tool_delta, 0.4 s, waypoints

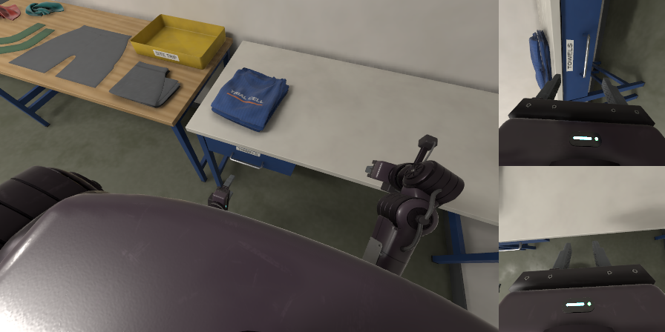R 385 508 249, 18 84 52, 94 0 -34, 40. L -75 716 288, 31 43 85, -15 90 -40, 80. Base. Head 20 62. Camera 1498, 0 88 47, 100 0 0

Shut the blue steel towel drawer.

R500500500 L499499493500500500500 B500500500
